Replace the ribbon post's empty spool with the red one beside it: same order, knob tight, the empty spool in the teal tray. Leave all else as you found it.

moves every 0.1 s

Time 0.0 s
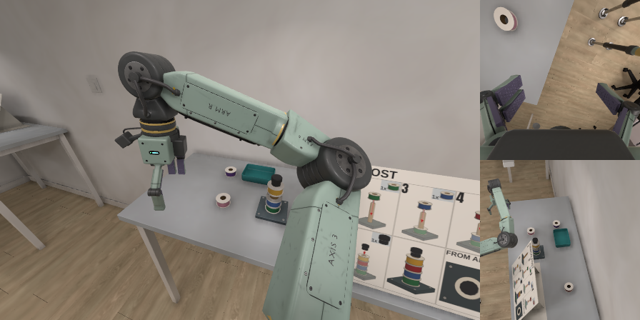C531 R458566326493600499507499400120e543543314

R500500500500500500460
R508500504500500500460
R521499510500500500460
R535497516500500499500
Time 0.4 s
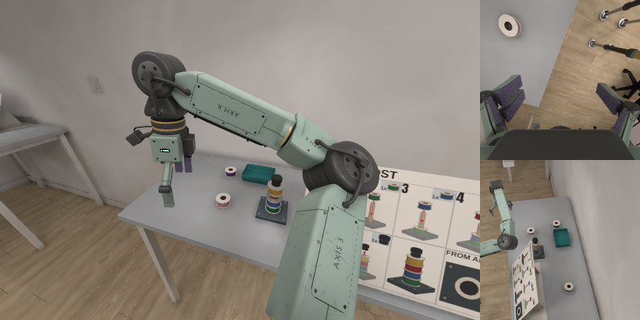C531 R464566329493600499507499400120e546544313

R543496520e525507487
R547494522500500498500e527497478
R548493522501500498460e524496478
R548493522501500498460e520501483
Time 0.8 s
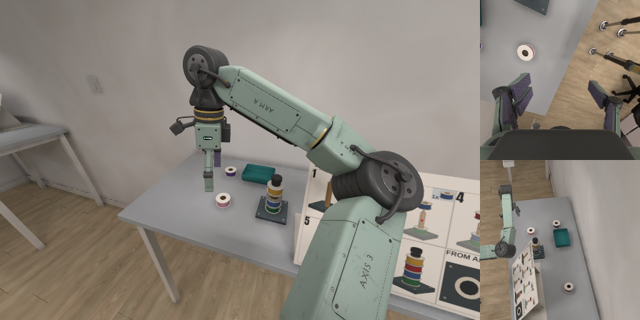C531 R482563338494600499507499400098e557545305

R547494523500500498462e517500484
R547494523500500498500e515493480
R547493522501500498500e513489478
R548494522501500498500e511489480
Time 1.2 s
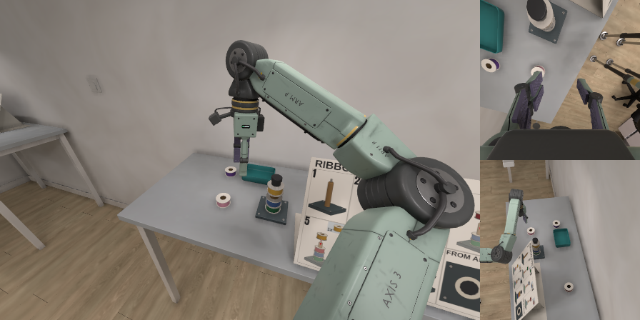C531 R505560349496600499507500400060e565544297

R548496523501500497500e508491483
R546501522e507495487
R547505522500500498500e507499490
R540511519
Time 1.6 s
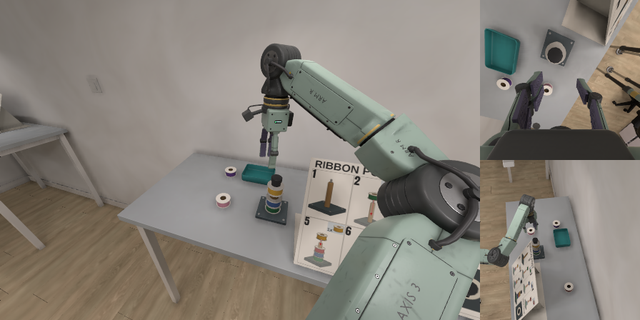C531 R525561359499600499507499400060e568542292

R527518513
R513517507501500499500
R505508503
hold
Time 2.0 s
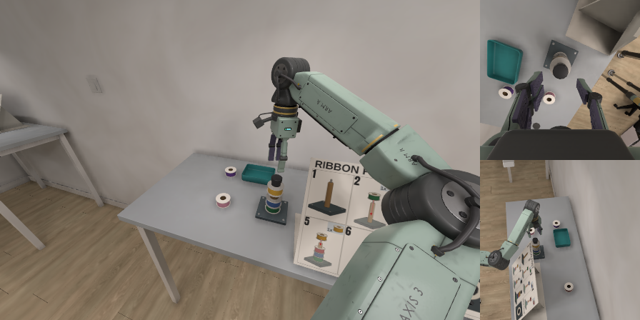C531 R530567361499600500507500400060e571545291

R499500500
R499500500500500500494
R500508500
R502520499
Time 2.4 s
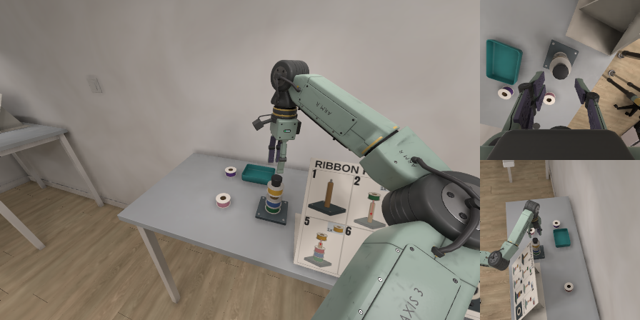C531 R530569361500600500507500400054e571546291

R503527499
R502527499
R500525500501500499500
R500523500
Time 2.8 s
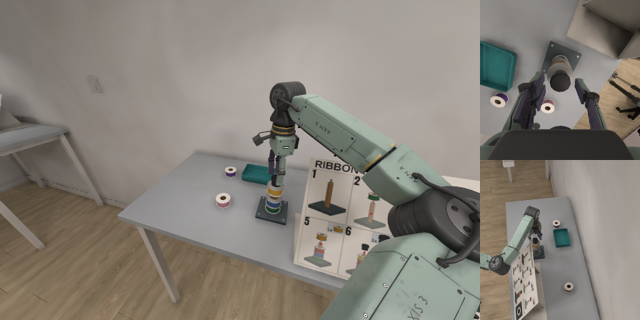C531 R531581361501600501507501400054e575552290

R500516500500500500500
hold
R500501500
hold
R500500500500500500470
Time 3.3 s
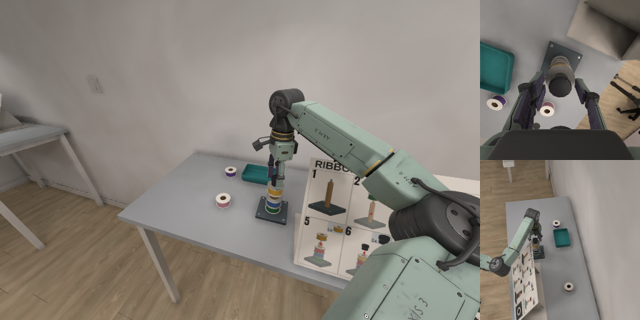C531 R531583361500600500507500400054e576554289

hold
hold
hold
hold
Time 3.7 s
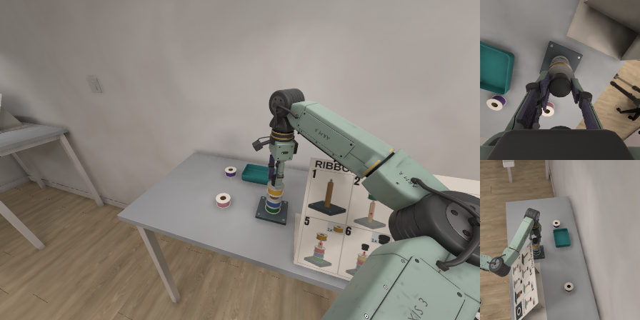C531 R531583361500600500507500400037e576554289

R500500500
hold
hold
hold
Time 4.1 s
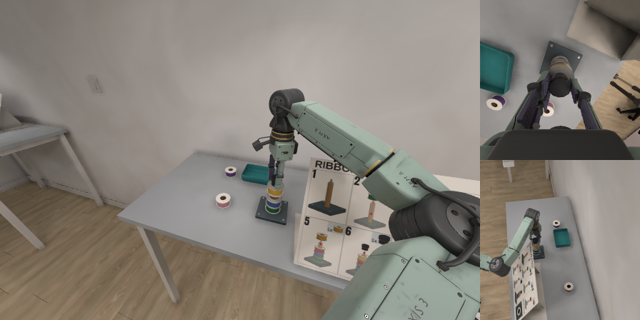C531 R531583361500600500507500400035e576554289

R500500500500496500500e499496498
R500500500500488500500e499491495
R500499500500473500500e499496498
R500499500500458500500e500503502
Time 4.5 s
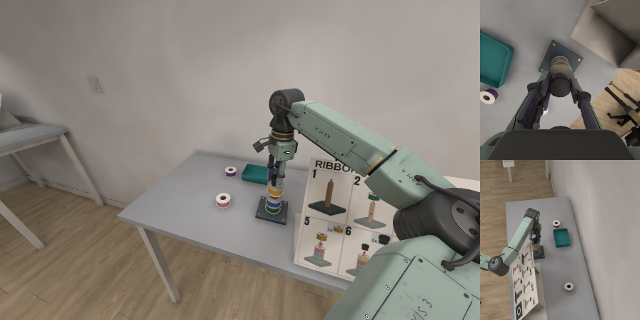C531 R531583361500600500527500404034e576551288

R500499501500450500500e500499500
R500498501500447500500
R500498501500447500500e500502501
R500498501500448500500e499498500
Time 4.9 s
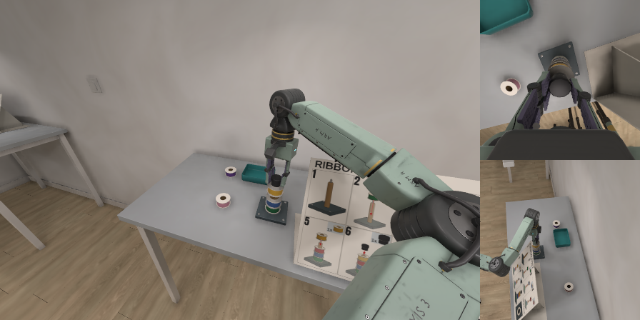C531 R531583361500600500586500449034e576553288

R499497501500448500500
R499497501500447500500e499507506
R499497501500461500500e498501503
R499497501500483500500
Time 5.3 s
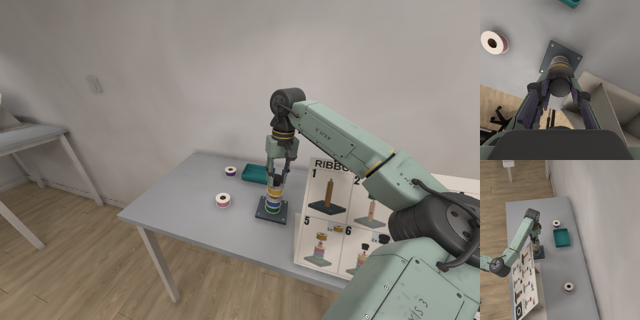C531 R531583361500600500598500517034e576554289

R499497501500495500500
hold
R498497501500500500511
R499498501500504500500
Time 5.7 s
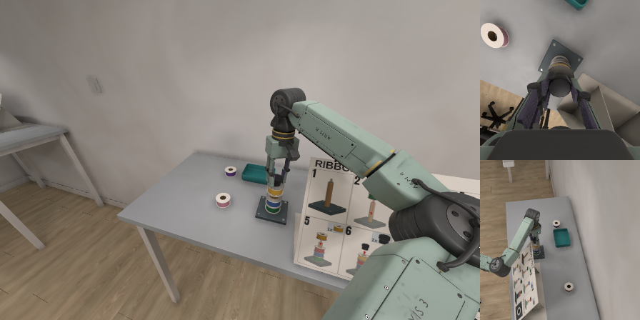C531 R531583361500600500598500522035e576554289

R499500501500510500500
R500502500500523500500
R501502500500540500500
R501500500500551500500
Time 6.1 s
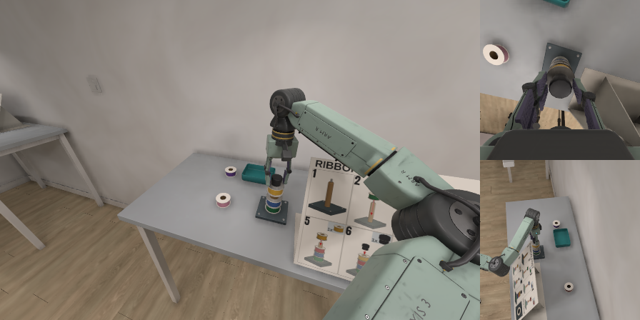C531 R531583361500600500599500487046e576552288

R500500500500554500500e496481491
R500500500500554500500
R500500499500553500500
R500500500500553501500e499493496
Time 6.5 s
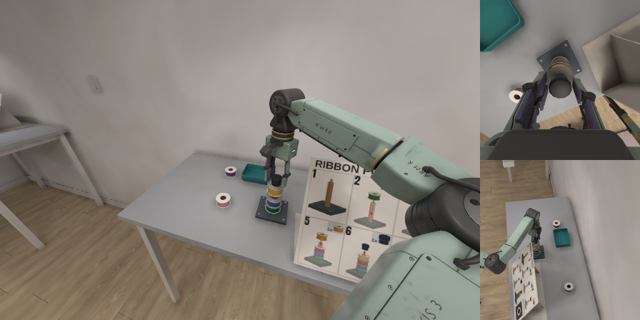C531 R531583361500600500560500420046e574544284

R500499500500553501500e499496498
R500500500500553500500e500501501
R500500500500554500500e499499500
R500500500500553500500e501502501
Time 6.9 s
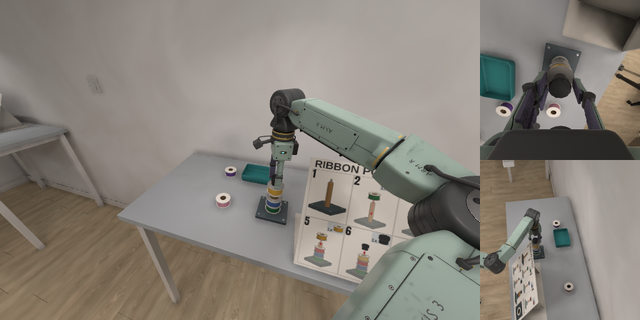C531 R531583361500600500483500401046e574543284

R500500500500553500500e500499500
R499500500500553500500e500501501
R500500500500553500500e499498499
R500500500500553500500e500501500
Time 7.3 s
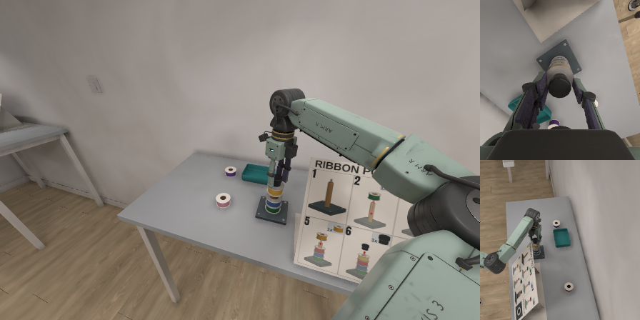C531 R531583361500600500418500443046e574543284

R500500500500554500500e500499499
R500500500500553500500e501502501
R500500500500554500500e500498499
R500500500500553500500e500501500
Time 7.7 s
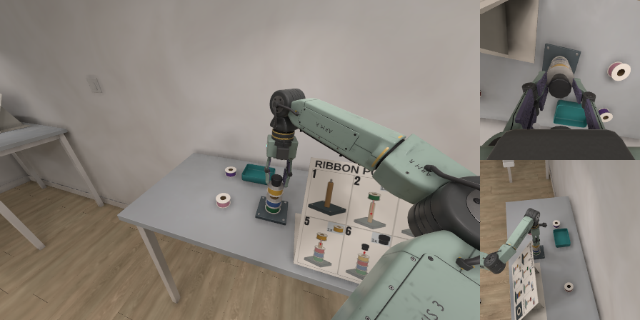C531 R531584361500600500402500520046e574543284

R500500500500553500500e499498499
R500500500500553500500e500501501
R500499500500554500500e501502501
R500500500500554500500e501504502
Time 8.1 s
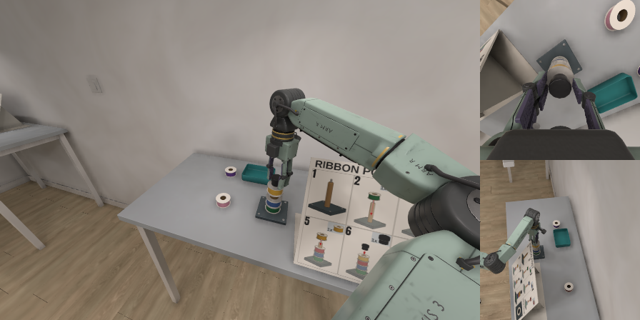C531 R531583361500600500446500584046e574544284

R500500500500553500500e500500500
R500500500500540500500e500499500
R500500500500519500500
hold
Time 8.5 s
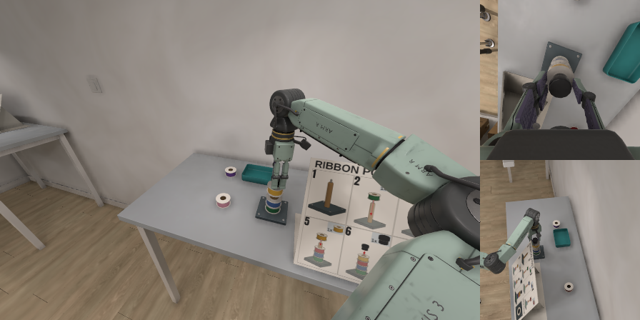C531 R531584361500600500499500600046e574544284

hold
R500500500500498500478
R500500500500494500500
R500500500500487500500
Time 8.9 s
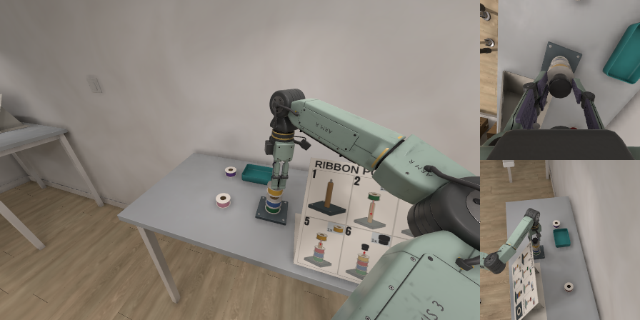C531 R531584361500600500496500600041e574544284

R500499500500471500500
R500499500500455500500
R500499500500448500500
R500499500500447500500
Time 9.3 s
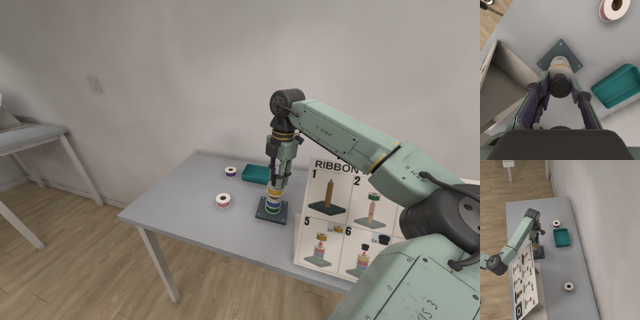C531 R531584361500600500441500581035e576549287

R500499500500447500500
R500499500500448500500e500505503
R500499500500448500500
R500499500500446500500e499497499
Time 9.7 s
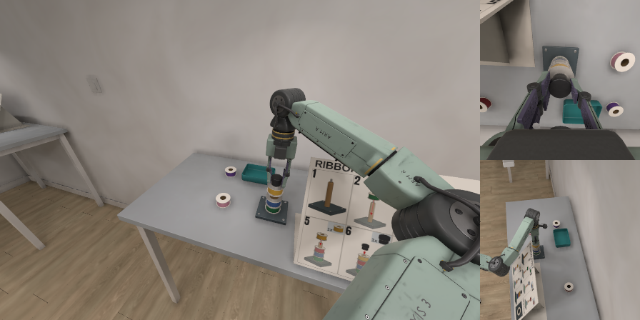C531 R531583361500600500401500516035e576553289

R500499500500446500500
R500498500500447500500e499497499
R500498500500448500500e499496499
R500498500500448500500e500500501
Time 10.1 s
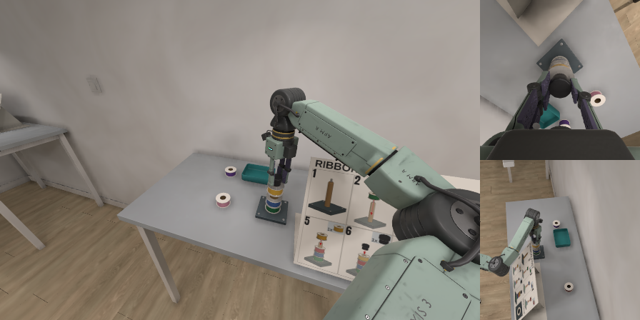C531 R531583361500600500415500448035e576552288

R500498500500448500500e499498500
R500498500500448500500
R500498500500446500500e499497499
R500498500500447500500
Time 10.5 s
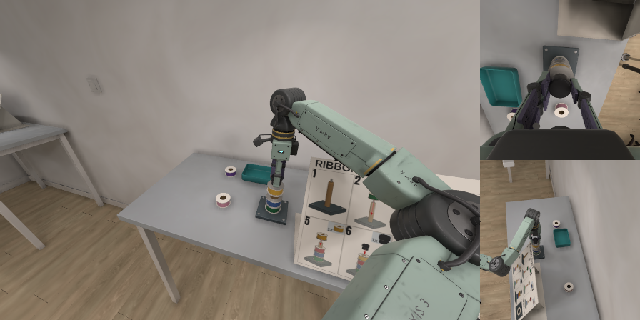C531 R531583361500600500487500401035e576552288

R500498500500448500500e499497500
R500497500500447500500e499496499
R500497500500447500500e500499499
R500497500500448500500e499498500
